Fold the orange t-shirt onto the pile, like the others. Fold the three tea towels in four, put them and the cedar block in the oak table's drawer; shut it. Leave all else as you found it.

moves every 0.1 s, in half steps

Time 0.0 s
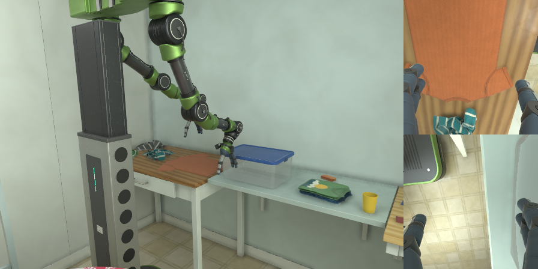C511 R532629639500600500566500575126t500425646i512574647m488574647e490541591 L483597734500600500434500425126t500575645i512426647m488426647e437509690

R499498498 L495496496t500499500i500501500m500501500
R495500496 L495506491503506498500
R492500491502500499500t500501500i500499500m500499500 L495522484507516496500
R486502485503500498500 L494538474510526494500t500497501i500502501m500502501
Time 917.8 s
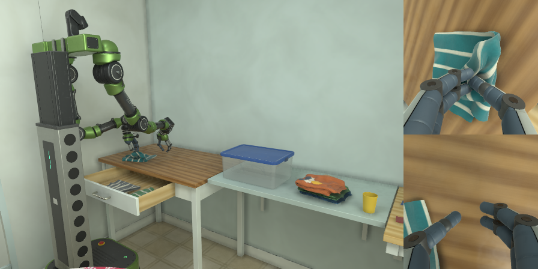C511 R427639795512596526592499460026t500478646i512521647m488521647e399571696 L375632774531587540482546413000t500506645i512496647m488496647e291588717

R461506521499502498500i500499500m500499500 L482500478481466492500
R459508522501502497500m500500499 L483498480480466493500t500474484
R459508522500504496500m500501500 L486498480480468493500
R458510523m500501500 L486500480480468493500
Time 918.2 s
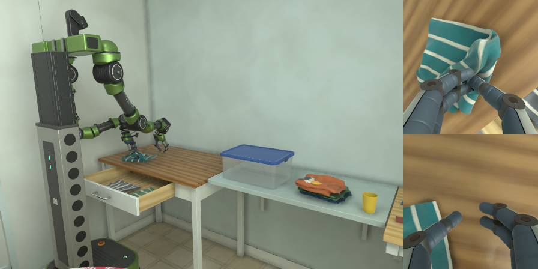C511 R420641799514596526591498459025t500478645i512520647m488520646e396571698 L372633771527590535501536407000t500506645i512496647m488496647e289588716

R458510523498504497500 L486500480481468492500
R455512522m500499500 L486502480481468492500
R453512523498504497500 L485502479481468492500
R453512523 L485502479481466492500
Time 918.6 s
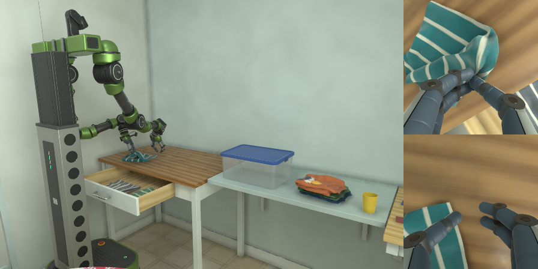C511 R413643803516596524590496457025t500478645i512520647m488520646e393569701 L370633767524592530520526405000t500506645i512496647m488496647e286588714

R454510525500504496500 L486500480483468494500
R468508517501502497500 L492500486488478496500
L495500491492488498500
hold
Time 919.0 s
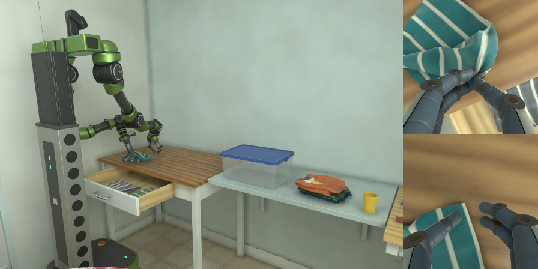C511 R408644806518595524589494456024t500478645i512520647m488520646e391567704 L368633765523594526534517408000t500506645i512496647m488496647e284588712

hold
R499498498
hold
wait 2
L501498497
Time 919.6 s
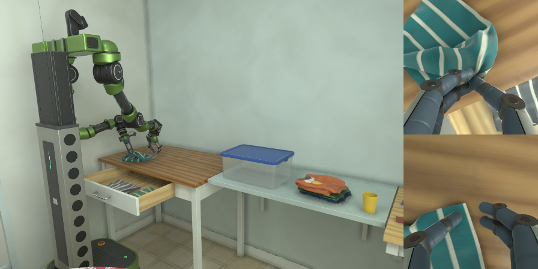C511 R407644806518595524589494456024t500478645i512520647m488520646e391567704 L368633765523594525534517408000t500506645i512496647m488496647e284588712

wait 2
R498506497
R496514498 L501500497
R495520499
R495520499
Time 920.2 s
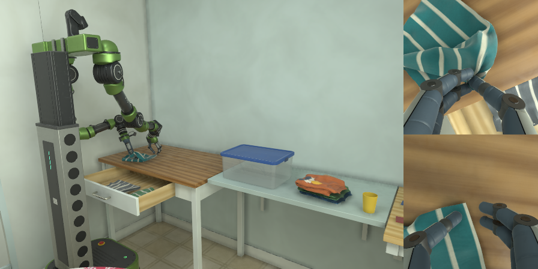C511 R407646806518595524589494456024t500478645i512520647m488520646e391567705 L368633765523594525534517408000t500506645i512496647m488496647e284588712

R496520498
R498516497
R498514497
R499512498
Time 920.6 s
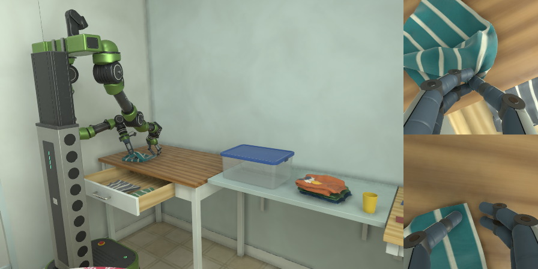C511 R407650806518595524589494456024t500478645i512520647m488520646e391566706 L368633765523594525534517408000t500506645i512496647m488496647e284588712

R499510498 L499498498
R499508498
R499506498
R501506497t500502500i500498500m500498500
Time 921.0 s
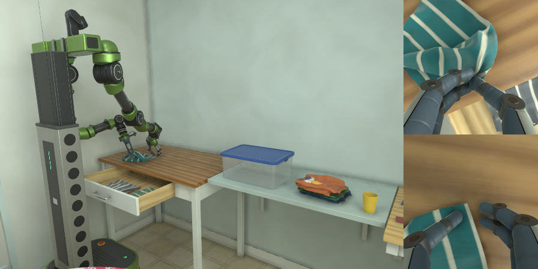C511 R406651807518595524589494456024t500479645i512520647m488520646e391565708 L368633765523594525534517408000t500506645i512496647m488496647e284588712

R501508497t500505499i500495499m500496499
R498508497t500512496i500490497m500490497
Rt500519492i500484494m500484495
R495506496t500521490i500483493m500481493
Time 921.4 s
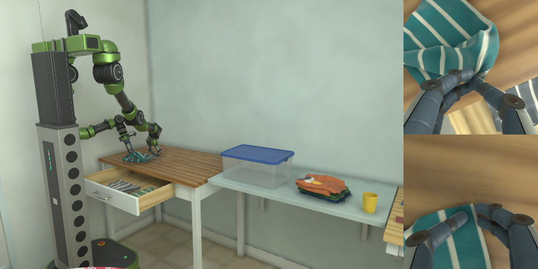C511 R407651807519595524589494456005t500490641i512511644m488513644e391564708 L368633765523594525534517408000t500506645i512496647m488496647e284588712

Rt500516492i500486494m500484494
R496500498t500506498i500493498m500492498
Rt500501501i500497500m500497500
Rt500500502i500498501m500498501
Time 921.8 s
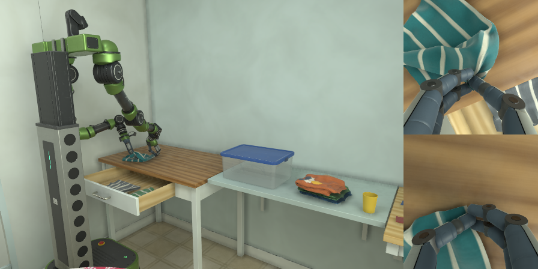C511 R406652807518595524589494456000t500498638i512504642m488505642e391564708 L368633765523594525534517408000t500506645i512496647m488496647e284588712

R497500499t500503500i500496499m500496500
Rt500507497i500492497m500493498
R496502500t500510495i500490496m500490497
R493502500t500512494i500489495m500488495
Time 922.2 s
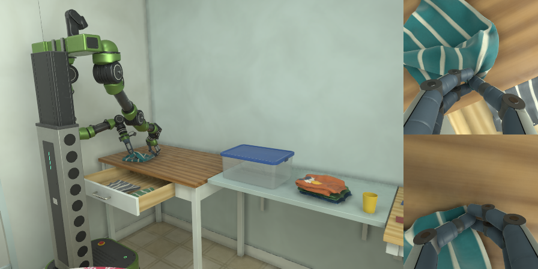C511 R406652807518595524589494456000t500498639i512504643m488504643e391564708 L368633765523594525534517408000t500506645i512496647m488496647e284588712

R493500500t500509495i500491496m500490496
R493500500t500509496i500490496
Rt500511494i500489495m500489495
R496500498t500512494i500488494m500488495
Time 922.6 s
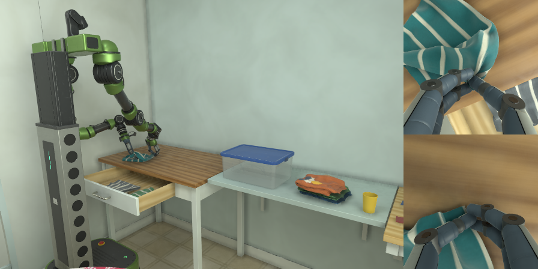C511 R405652807518595524589494456000t500499640i512503643m488503643e391564709 L368633765523594525534517408000t500506645i512496647m488496647e284588712

Rt500494506i500501503m500502504
R498498497
Rt500496505m500501503
R500496496t500501502i500496501m500499502
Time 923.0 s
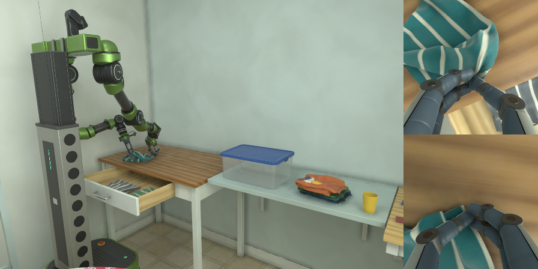C511 R405651807518595524589494456000t500495645i512505646m488504645e391564708 L368633765523594525534517408000t500506645i512496647m488496647e284588712

R500490496t500503501m500498501
R500482496m500497501
R500474496t500508496i500492496m500494497
R500464496t500515492i500486493m500487494
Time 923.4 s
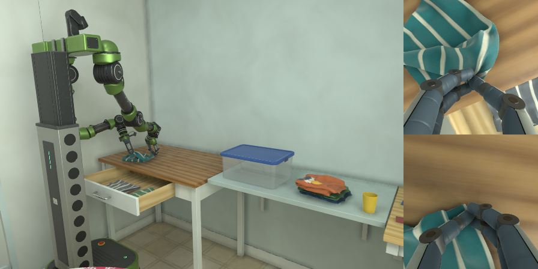C511 R404649807518595524589494456000t500496646i512503648m488503647e390566707 L368633765523594525534517408000t500506645i512496647m488496647e284588712

R499462494t500520488i500482490m500483491
R497470495t500520488i500482490m500483491
Rt500522487i500480489m500482490
Rt500523485i500479488m500481489
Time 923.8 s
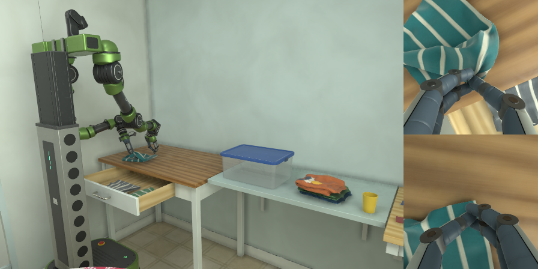C511 R404644807518595524589494456000t500499644i512501647m488502646e389568704 L368633765523594525534517408000t500506645i512496647m488496647e284588712

Rt500495501i500503500m500502500
hold
R501498497m500502500
Rt500506497i500495497m500494497
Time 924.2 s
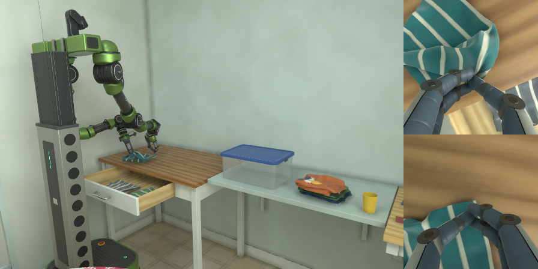C511 R404644807518595524589494456000t500496644i512503647m488504646e389568704 L368633765523594525534517408000t500506645i512496647m488496647e284588712

Rt500510495i500491496m500491496
R502498496t500507497i500494497m500494497
Rt500500501i500499499m500499499
Rt500498501i500501500m500501500
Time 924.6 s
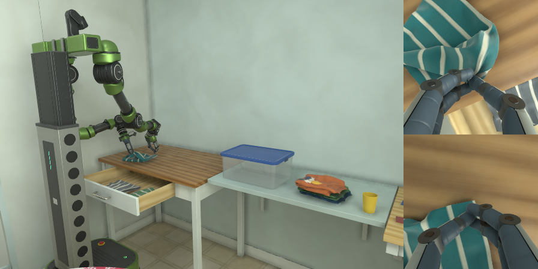C511 R405644807518595524589494456000t500497644i512503646m488503646e389568704 L368633765523594525534517408000t500506645i512496647m488496647e284588712

hold
hold
Rt500499500
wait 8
R500500496499500503500t500499500i500501500
R499500491497500507500t500496500i500503500m500503500
R498502489495500508500t500489501i500510501m500510501
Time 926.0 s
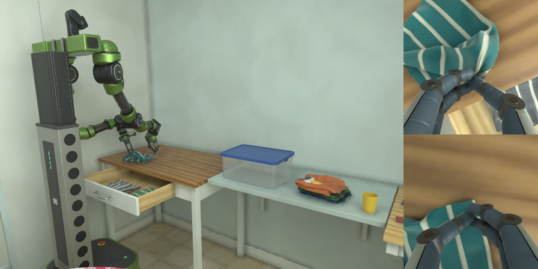C511 R405644806517596523589495456000t500496644i512504646m488504646e390568704 L368633765523594525534517408000t500506645i512496647m488496647e284588712

R498504489493500509500t500491502i500507501m500507501
R499506491493500509500t500488501i500511500m500511500
R500506493493500509500t500495501i500505500m500505500
R500508496493500509500t500492500i500508500m500508500
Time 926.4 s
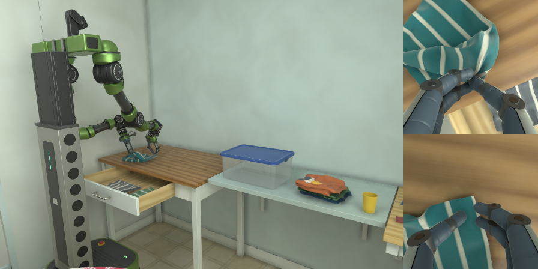C511 R404645805513597520590497456011t500485645i512513647m488513647e391566706 L368633765523594525534517408000t500506645i512496647m488496647e284588712

R500510496495500508500t500496500i500505500m500505500
R500512496497500507500t500495500i500505500m500505500
R500514496t500497500i500504500m500504500
R500516496i500502500m500502500
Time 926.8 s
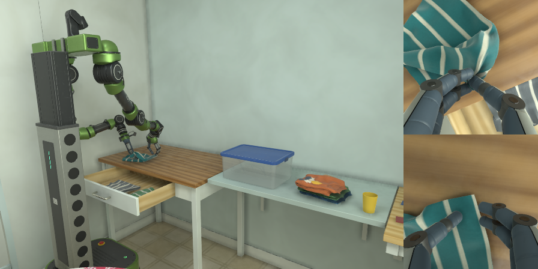C511 R404648804509598517590500456024t500479646i512520647m488520647e393564708 L368633765523594525534517408000t500506645i512496647m488496647e284588712

R499516498
R499514498
R499514498
R501512497
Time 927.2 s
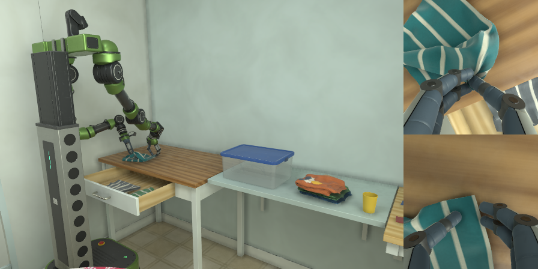C511 R404650804509598517590500456026t500478645i512521647m488521647e393562710 L368633765523594525534517408000t500506645i512496647m488496647e284588712

R501510497
R501508497
R498510497
Rm500501501
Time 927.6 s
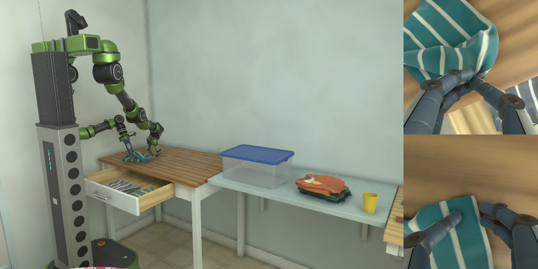C511 R404651804509598517590500456026t500478645i512521647m488520646e394560712 L368633765523594525534517408000t500506645i512496647m488496647e284588712

Rt500502500i500498500m500499501
Rt500509497i500492498m500495499
R496508498t500519492i500485494m500487496
R495508499t500525488i500480492m500480493
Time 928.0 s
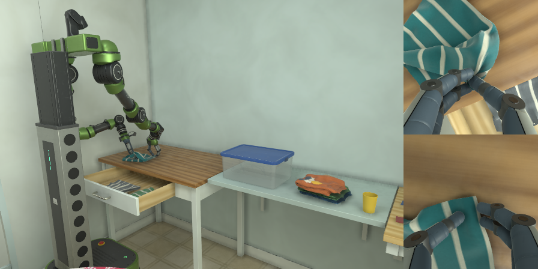C511 R405651805509598517590499456013t500486643i512514645m488517644e394560712 L368633765523594525534517408000t500506645i512496647m488496647e284588712

hold
R495502499t500512495i500489496m500488497
R493500497
R493502497i500489496
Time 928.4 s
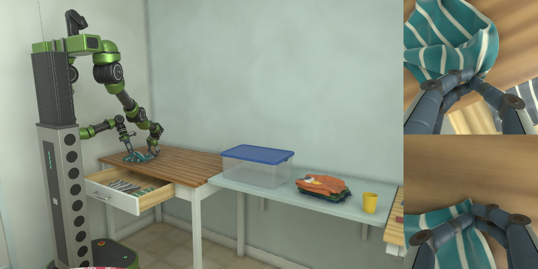C511 R404652805509598517590500456000t500494640i512508643m488509643e394560712 L368633765523594525534517408000t500506645i512496647m488496647e284588712

R492502498t500513494i500487496m500488496
R493502500
R490502499i500487495
Rt500513493i500487494m500488495
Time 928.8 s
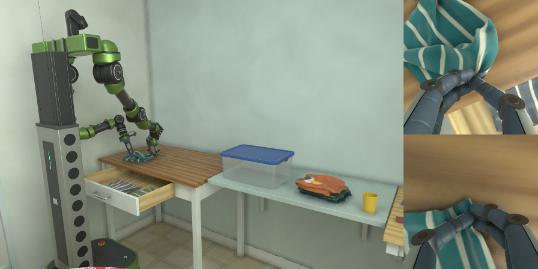C511 R403652805509598517590500456000t500495640i512507644m488508643e393560713 L368633765523594525534517408000t500506645i512496647m488496647e284588712

R492500498
Ri500487494
hold
hold
R498498497
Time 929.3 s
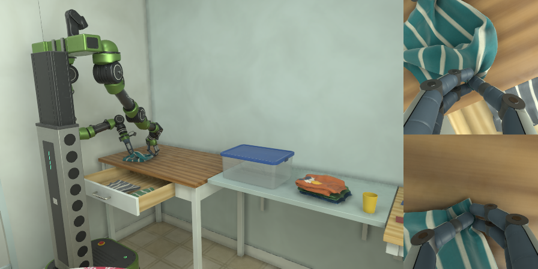C511 R402652806509598517590500456000t500495640i512507644m488507643e393560713 L368633765523594525534517408000t500506645i512496647m488496647e284588712

R498492497
R497486495
R497478495t500511495i500488495m500490496
R497472495t500506498i500493497m500494498
